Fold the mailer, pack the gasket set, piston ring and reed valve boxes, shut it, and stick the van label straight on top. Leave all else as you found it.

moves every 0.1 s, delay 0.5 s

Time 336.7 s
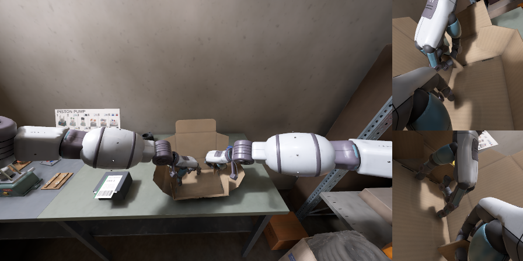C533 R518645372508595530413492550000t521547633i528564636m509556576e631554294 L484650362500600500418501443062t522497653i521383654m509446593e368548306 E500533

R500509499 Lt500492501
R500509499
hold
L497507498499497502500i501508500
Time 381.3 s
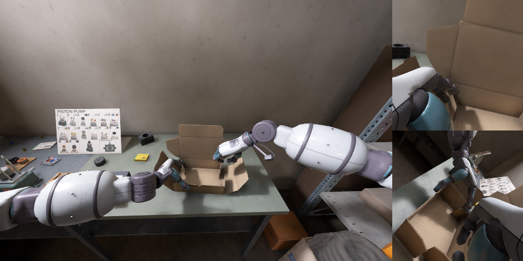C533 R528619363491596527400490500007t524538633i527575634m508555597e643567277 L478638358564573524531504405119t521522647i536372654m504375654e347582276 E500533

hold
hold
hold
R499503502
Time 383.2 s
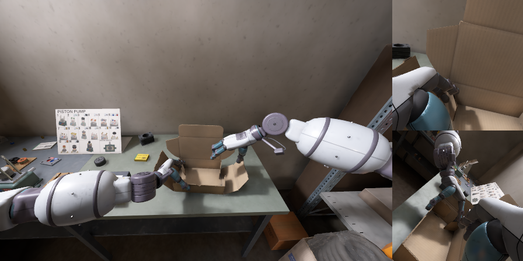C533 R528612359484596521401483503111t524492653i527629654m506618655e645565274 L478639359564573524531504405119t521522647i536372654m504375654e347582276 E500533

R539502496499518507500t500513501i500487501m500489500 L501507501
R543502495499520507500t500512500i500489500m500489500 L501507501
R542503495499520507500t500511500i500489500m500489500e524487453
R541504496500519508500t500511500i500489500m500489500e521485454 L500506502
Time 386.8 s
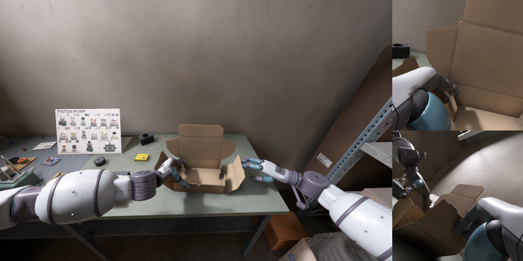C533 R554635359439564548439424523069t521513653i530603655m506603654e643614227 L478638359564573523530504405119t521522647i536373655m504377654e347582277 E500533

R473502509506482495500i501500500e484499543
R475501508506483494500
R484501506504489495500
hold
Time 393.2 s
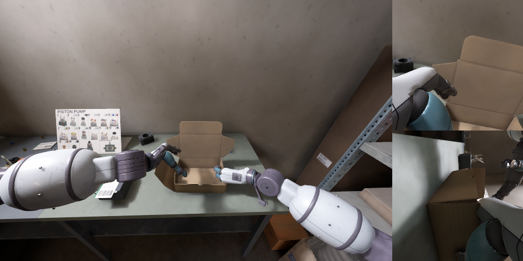C533 R528645368485557581402483493002t515547650i530569651m505571655e639612245 L475613356565573521530501405119t522518649i530371654m505365652e342567275 E500533

L501501505
hold
hold
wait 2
Lt500500501i500496498
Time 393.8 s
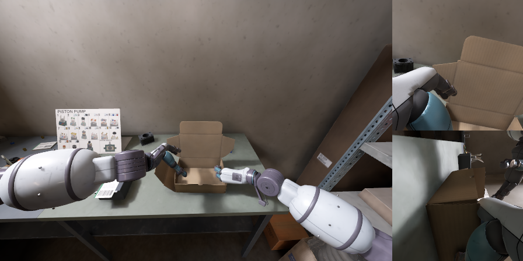C533 R528645367485558580402483493002t514547650i530569651m504571655e639612245 L475613357565573521530501405119t522518649i530371654m505365652e342567276 E500533

Lt500498502i500497499m500502501
Lt500497502i500498500m500503502
Lt500496502i500499500m500504502
hold
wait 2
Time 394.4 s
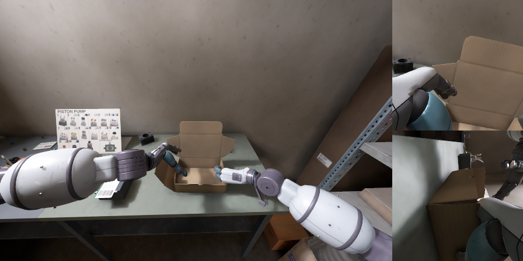C533 R528645367485558580402483493002t514547650i530569651m504571655e639612245 L475613357565573521530501405119t521518650i530371654m505366652e342567276 E500533

hold
Lt500497501i500503501m500501500
R499517501t510521492i499492497m502485494 Lt500491501i500506501m500504500
R499519501t510517495i499495498m502487495 Lt500488501i500509501m500508500
R499520501t509513496i499497499m502488495 Lt500487500i500510500m500510500
R499522501t509511498i500498500m502489496 Lt500489500i500510500m500511500
R499523501t509509498i500499500 L500502503t500489500i500510500m500511500
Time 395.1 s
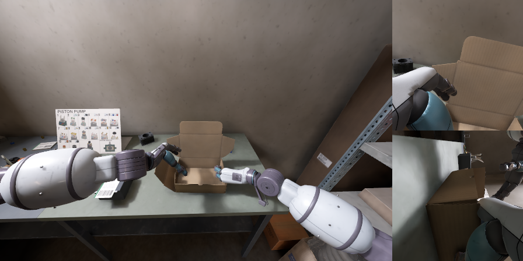C533 R528645367485558580402483493002t514547650i530569651m504571655e639612245 L475613357565573521530501405119t522513652i530371654m505370654e342567276 E500533

R499524501t509509498i501500500m501490496 Li500511500m500511500
R500524501t509509498i500501500 Lt500493500i500510500m500511500
R500525502t509508498 Lt500495500i500504500m500505500
R500526502i500501500 Li500503500m500505500
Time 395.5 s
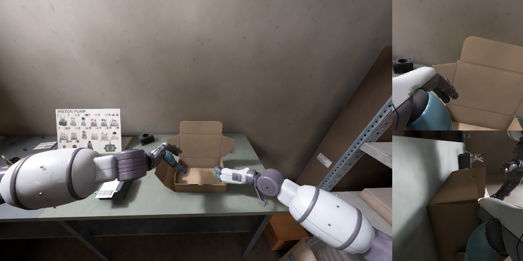C533 R528646367485559579402483494004t513546650i529570652m505570656e639612246 L475613357565573521530501405096t522498653i529384655m506380654e342567276 E500533

R500527502t507508498m501491496 Lt500499500i500501500m500501500
Ri500501500 Lt500495500i500505500m500502500
Lt499499500i500501500m500502500
R501522503 Lt500496500i500502500
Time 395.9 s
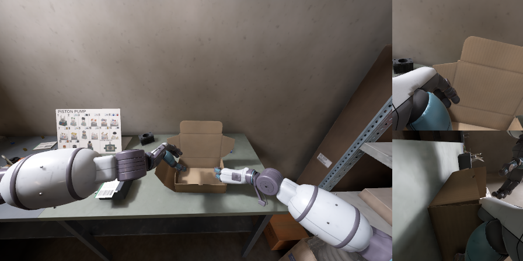C533 R528647367485562577402483495005t515544651i529571652m505570656e639612247 L475613357565573521530501405075t522489653i529395655m506393654e342567276 E500533

R501517503 Lt500501500i500499500m500502500
R501513503t507509498i500499500
R500510503
R500509502
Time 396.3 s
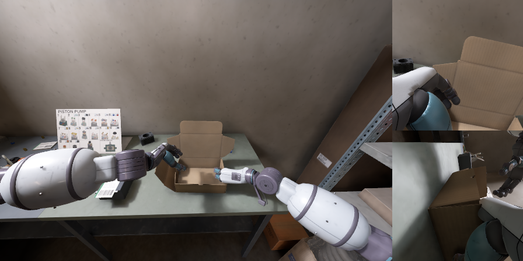C533 R528647367485564576402482495006t516544651i529571652m506569656e638612248 L475613357565573521530501405069t522486653i529398655m506395654e342567276 E500533

Lt500501500
hold
hold
hold
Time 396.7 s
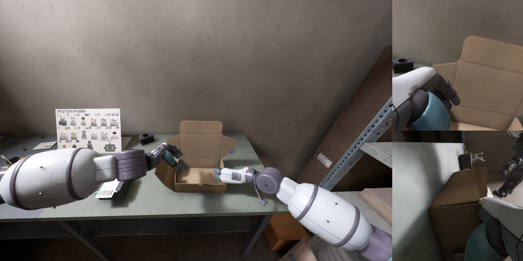C533 R528647367485563576402483494006t518544651i529571652m506569656e639612247 L475613357565573521530501405068t522486653i529398655m506397654e342567276 E500533

hold
hold
L500502500
hold
hold
L501502501
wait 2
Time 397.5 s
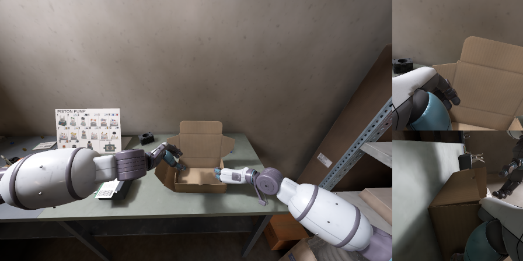C533 R528647367484562577402483494006t519543651i529571652m506569656e639612246 L475613357565573521530501405069t521487653i529398655m506397654e342567275 E500533

R501508502 L503499503501507504500
R502506502 L506497505502514508500
R511506502 L507494506503518510500
R522506501 L508495504503518510500e502479508
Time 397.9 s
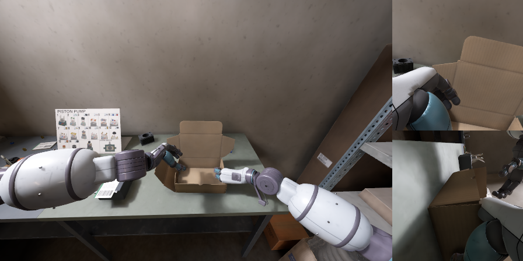C533 R528647367484562577402483494006t519543651i529571652m506569656e639612246 L475613356565573521530501405069t521487653i529398655m506397654e342567275 E500533

R536506501 L508494504503518510500
R545506501t501509498m500492497 L508494504503518510500
R550505501i500496499 L508495504503518510500
R551504499t499508498 L508495504503518509500
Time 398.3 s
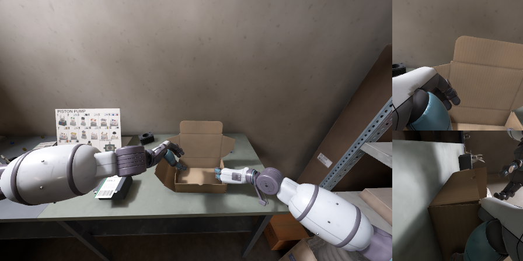C533 R529646366484562577402483494006t520544651i529571652m506569656e640610246 L477612357561578514515505401069t521487653i529398655m506397654e343563277 E500533

R550504499t498508497i500494498m500495498 L508495503503518510500e509477514
R550504499m500496498 L508495503503518510500e511475515
R550504499 L509494503503518510500
R550503500 L509494504503518510500
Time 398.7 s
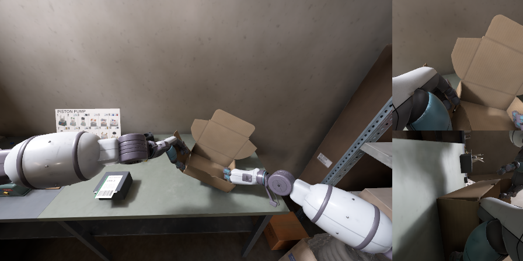C533 R544647367484559579402483493005t522545652i529574653m506566655e648599241 L479610358551586504489511401069t521487653i529398655m506397654e344555281 E500533

R542503500 L508495504503518510500
R531503500t497508497 L508495503503518510500
R517503500 L508495503504518510500
Rt496509497i501494498 L508496502504518509500e515484514
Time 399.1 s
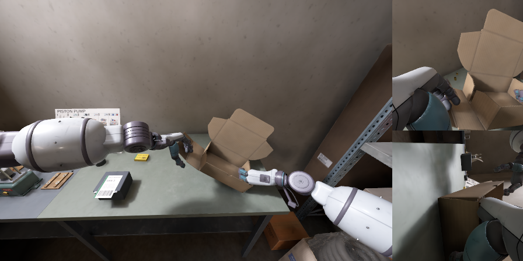C533 R563647366484559579402483493005t522544652i529574653m506565655e653595231 L482608359539592497463512408069t521487653i529398655m506397654e348546286 E500533

L508497502505518509500e513485512
L507498502506518509500e514488512
L506500502507518508500e510493509
L504503502508518506500e506500506
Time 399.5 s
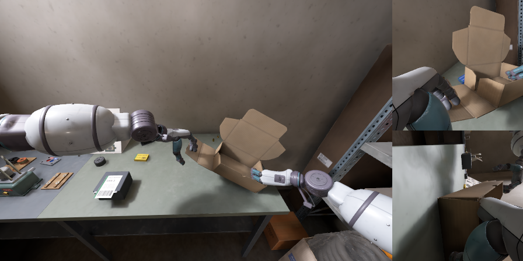C533 R576647366484559579402483493005t522544652i529574653m505565655e654595226 L485606360524597494440510420069t521487653i529398655m506397654e354539292 E500533

Rt495509497m501496499 L501505502510516502500e499506500
L497511501513513498500e490512492
L492517501514507492500
L488520501514503487500
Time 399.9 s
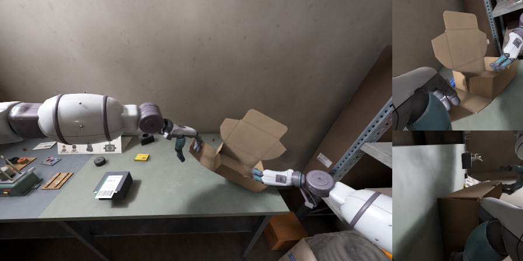C533 R576647366485559579402483494005t522544652i530574653m505565655e654595226 L487605360511599498421507439069t521487653i529398655m506397654e359534297 E500533

L486523501513500485500
L486523500513499484500
L488522500512498484500
L488520500511498485500e482546470
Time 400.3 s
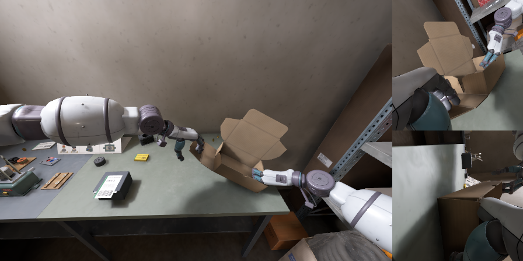C533 R576647366485559579402483494005t522544652i530574653m506565655e654594226 L486608362514598513412518456069t521487653i529398655m506397654e356538294 E500533

L490518501510498487500e486544473
L492515501509499489500
L493514500507499490500
Rt495509497i500493498m500497499 L493512501507499491500
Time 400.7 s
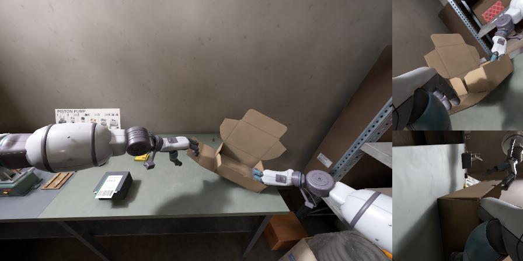C533 R576647366485559579402483494005t522544652i530574653m506565655e654594226 L482616363533590530419543461069t521487653i529398655m506397654e346554283 E500533

L495510501505499494500
L498506501
L500501501
hold
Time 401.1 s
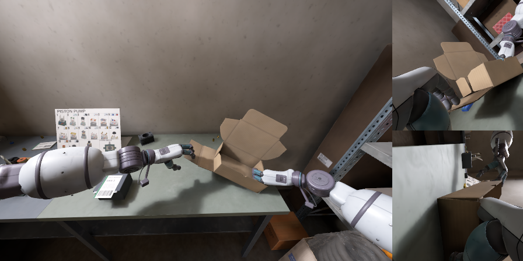C533 R576647366485559579402483494005t521544652i530574653m506565655e654594226 L479621363546579541427560466069t521487653i529398655m506397654e342570273 E500533

hold
hold
hold
L501500500
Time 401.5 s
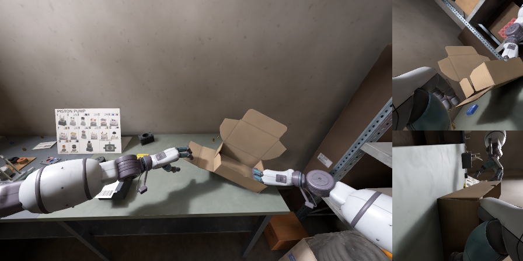C533 R576647366485559579402483494005t521544652i530574653m506565655e654594226 L478624363550575544431565468069t521487653i529398655m506397654e341578269 E500533

hold
hold
L500500500
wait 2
R500503501501498497500 L496497500
R499503501500496493500e503489510 L492493501
R498502502499494490500 L489491501
R497501502499493488500 L489491501500500499500
R496502502499493487500 L489492501
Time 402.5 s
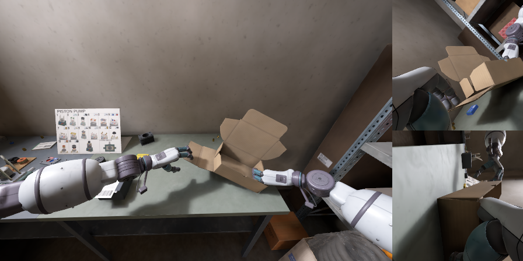C533 R576647366485559579402483494005t521544652i530574653m506565655e654594226 L478623363550575544431565468069t521487653i529398655m506397654e341578268 E500533

R496502501499493486500 L489491501
R496502501500493487500 L489490501
R497503501500493488500 L490491500
R497503501500494489500 L494494501
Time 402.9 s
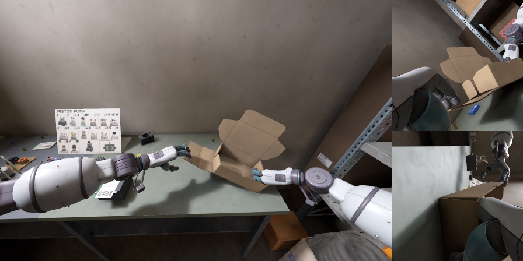C533 R576647366486562577401492489005t521544652i530573653m506565655e655589231 L474621363550575544431565468069t521487653i529398655m506397654e339573267 E500533

R498503501501495491500
R498503500501496493500
R499503500501496494500
hold
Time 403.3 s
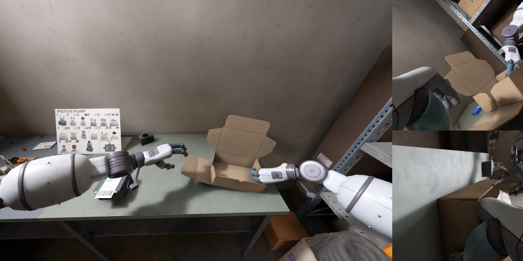C533 R574646366491565575402509481005t521544652i530573653m506566656e655587236 L470617363550574545432566468069t521487653i529398655m506397654e336566266 E500533

hold
hold
L505520497500501501500
L509539495499502502500
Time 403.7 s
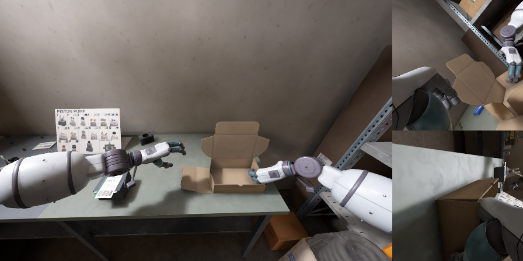C533 R573647366494567574405520475005t520543652i530573653m506565656e654587239 L469616363550574544431565468069t521487653i529398655m506397654e336565266 E500533

L511553493499502502500
L511549494500502501500
L513544495500501501500
L516533498
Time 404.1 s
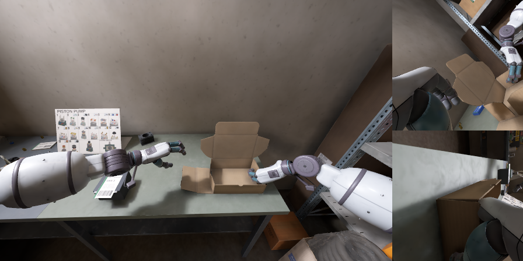C533 R573647366495567574406521474005t520543652i530573653m506565656e654587240 L469616363550574545431565468069t521487653i529398655m506397654e336566266 E500533

L517521500
L518510500
L519502501500500500500
L520498500
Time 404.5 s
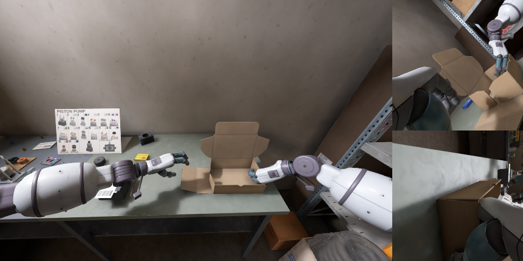C533 R573647366495567574406521474005t520543652i530573653m506565656e654587239 L473635361550576542429564470069t521487653i529398655m506397654e341579267 E500533

L516489500
L513478500
L515467500
L522462501e506491514
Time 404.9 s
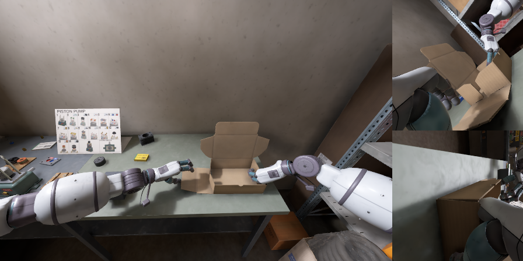C533 R573647366495567574406521474005t520543652i530573653m506565656e654587239 L480643360550576542429563470069t521487653i529398655m506397654e345588269 E500533

L532460501499500501500e512494521
L540463501499500502500e519499526
L547469500499500502500
L550475501499500502500
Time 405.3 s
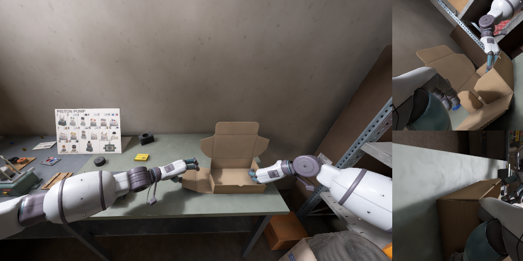C533 R573647366495567574406521474005t520543652i530573653m506565656e654587239 L486637360550576542429563470069t521487653i529398655m506397654e347589271 E500533

L553484501499500502500
L554491501499499502500
L551500500
L544504500
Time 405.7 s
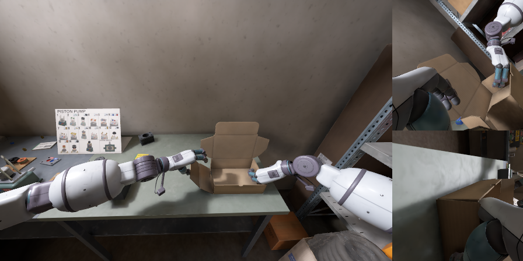C533 R573647366495567574406521474005t520543652i530573653m506565656e654587240 L499622360548577541428562469070t521487653i529398655m506397654e354588281 E500533

L530506500e526516511
L515504499t501497501e512507505
L490499498t502497501e490497494
L468494497t503497501e471487485
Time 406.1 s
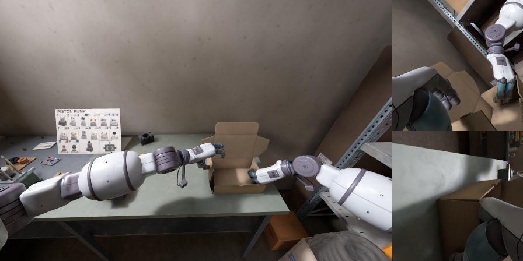C533 R573647366495567574406521474005t520543652i530573653m506565656e654587240 L520616361546580540426559467070t521487653i529398655m506397654e371596293 E500533

L452494497
L447498498500501499500t502500500
L445500500501501498500
L444502501t501500500
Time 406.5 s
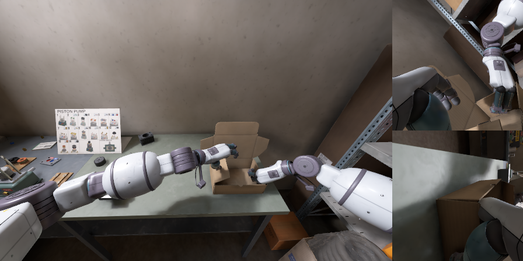C533 R573647366494567574406521474005t520543652i530573653m506565656e654587239 L530617360545580540426559467071t519488653i529398655m506397654e376599296 E500533

L443505500501500498500t500501500
L443506501501500497500t499501499
L445512503501499497500
L447517506501498498500
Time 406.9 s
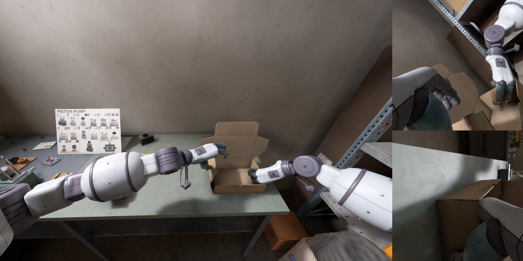C533 R573647366494567574406521474005t520543652i530573653m506565656e654587239 L512615359546579541426559468068t522486654i529398655m506397654e359590286 E500533

L451526508500497498500
L456528509500497498500
L473521507
L489508504500499500500
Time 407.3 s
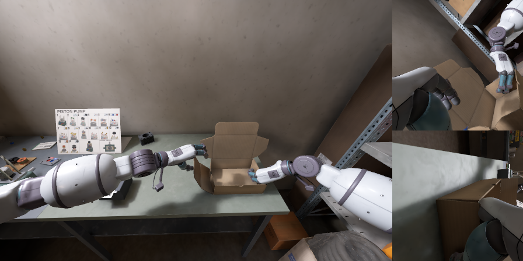C533 R573647366494567574406521474005t520543652i530573653m506565656e654587239 L489617359549576542428563469069t522487653i529398655m506397654e344580272 E500533

hold
hold
hold
L501501500
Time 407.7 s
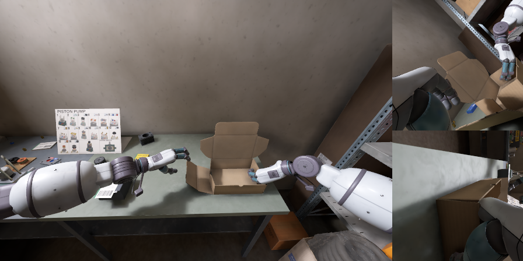C533 R573647366494567574406521474005t520543652i530573653m506565656e654587239 L470627362550574545432565467069t522487653i529398655m506397654e338576264 E500533

L499503499
L493514497498499502500
L486526495497498505500
L489534496497498505500
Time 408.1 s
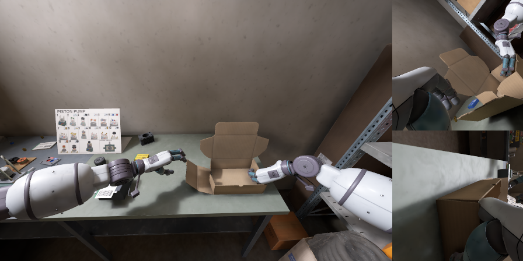C533 R573647366494567574406521474005t520543652i530573653m506565656e654587239 L469627363549574545432565467069t522487653i529398655m506397654e338576264 E500533

L497533499498500503500
L509523501500502501500
L519508502501503499500
L528497502503504496500
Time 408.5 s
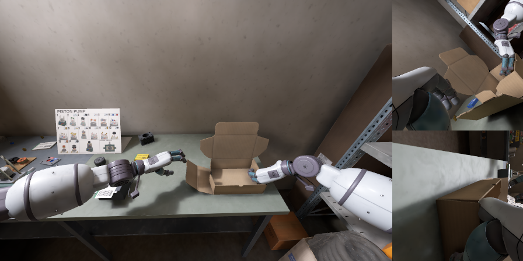C533 R573647366494567574406521474005t520543652i530573653m506565656e654587239 L467631362548576544431563466069t522487653i529398655m506397654e337576262 E500533

L535491503504506493500
L538487502506506491500
L540483501507506490500
L540486498507508490500
